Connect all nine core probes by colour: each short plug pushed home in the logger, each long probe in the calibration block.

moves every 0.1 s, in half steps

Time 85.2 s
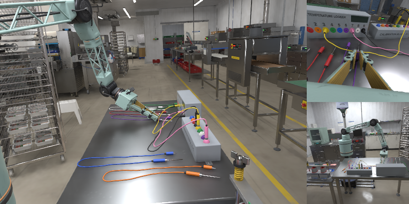C516 R494610556582553477473499404012e409459531

R451472496504480524500
R460466488509480530500
R469464488511482534500
R476462488512484536500
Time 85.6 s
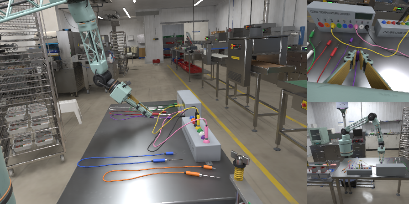C516 R486603554572569494489502401012e409437524

R479460491512486536500
R482456490515486535500
R485454490515486535500
R489450491517486537500
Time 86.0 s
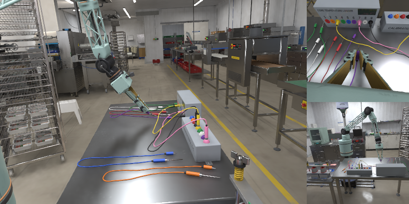C516 R481594552555583509499512401012e416415511

R492446491517488537500
R496442489517488537500
R499432489515488535500
R502416488516488531500
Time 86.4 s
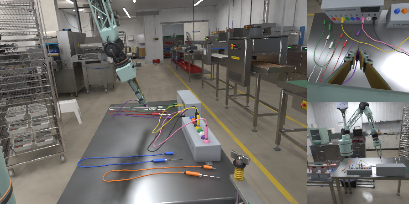C516 R480580550533592523503523403012e424397493

R506406489516488528500
R511400483514490524500
R520400475512490520500
R530402463510492519500
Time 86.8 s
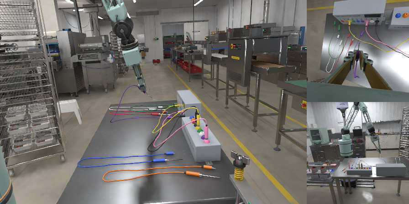C516 R483559545517593534506533406012e428381474

R536414447508496519500
R547430435506498518500
R555448423503498518500
R563466417500500518500
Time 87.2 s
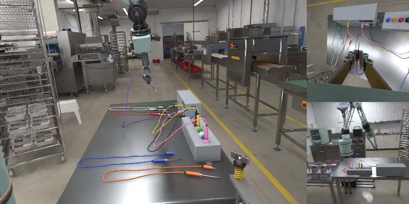C516 R492545531504593538503538407012e434372456

R565478414498500519500
R565488411498500519500
R566492412495498519500
R565492411493498518500
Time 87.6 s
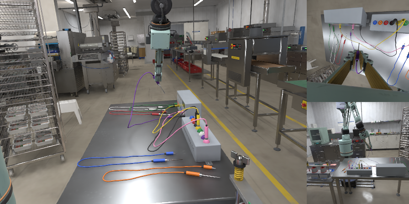C516 R506542511491593536498536407012e446373443

R565494411492498516500
R566496412492496516500
R566496412492496516500
R566496412490496515500
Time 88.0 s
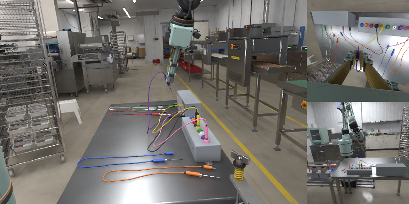C516 R519541492478593530497530405012e459380432

R566496412489494514500
R568498413486494514500
R568498413484494513500
R567500415481492513500
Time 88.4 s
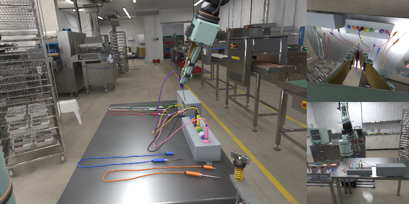C516 R533540473466592521498521402012e471389425

R568502416480492512500
R567514418480494512500
R564528418480496512500
R553554438483496512500
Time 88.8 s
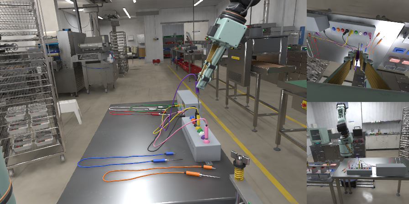C516 R547544455457590507500508400012e484405421

R540582463486496511500
R523596488488496508500
R513594503491496505500
R505570507496496502500
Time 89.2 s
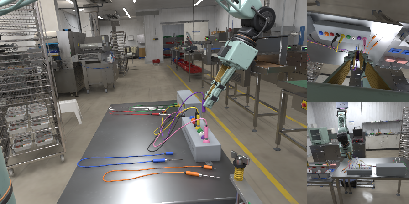C516 R551563452449586499503500400012e495428424

R503546505
R502522501501500498500
hold
hold
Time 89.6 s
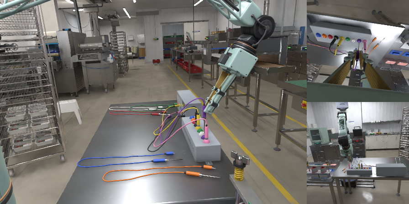C516 R551567452450586498503500400012e497433425

hold
hold
R502506501502500501500
R503510500503500503500
